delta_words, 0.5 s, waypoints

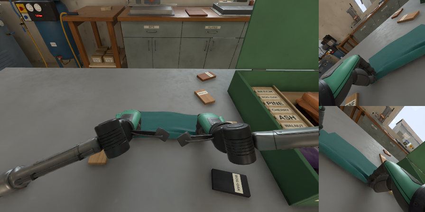R 140 416 297, 0 98 20, 0 -20 98, 0, tips 14 39 125, 21 50 125, 3 49 126, -12 47 122, -28 49 110. L -79 416 312, 0 98 21, 0 21 -98, 0, tips 14 -37 126, 20 -52 126, 4 -50 127, -12 -47 122, -28 -49 109. Base. Head 0 32. Camera 1240, 0 68 73, 100 0 0

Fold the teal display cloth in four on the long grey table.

R down 1 near 3 tipaway 0t503508497i499499499m501503499r499507500l498506500 L near 3 tipaway 0 open 1t502488496i500501499m500499498r500495500l499494501 B500500500 E500500
